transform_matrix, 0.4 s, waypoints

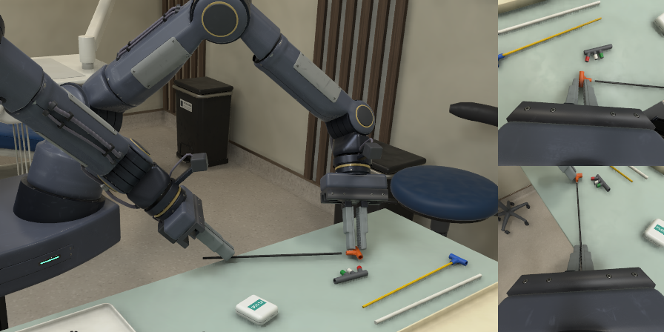R 392 273 20, 43 59 -69, 81 -59 0, 3. L 517 467 21, 45 -36 -82, -58 -81 4, 9. Camera 1062 -329 513, -67 65 -35, 68 73 4
right matrix: 0.402 0.809 0.429 0.392 0.555 -0.588 0.589 0.273 0.729 0.001 -0.685 0.020; gripper: 0.003
left matrix: 0.678 -0.583 0.448 0.517 -0.459 -0.812 -0.362 0.467 0.574 0.040 -0.818 0.021; gripper: 0.009

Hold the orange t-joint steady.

right matrix: 0.404 0.806 0.432 0.394 0.552 -0.592 0.587 0.274 0.729 0.001 -0.685 0.020; gripper: 0.000
left matrix: 0.678 -0.584 0.447 0.517 -0.459 -0.811 -0.363 0.468 0.574 0.041 -0.818 0.021; gripper: 0.000
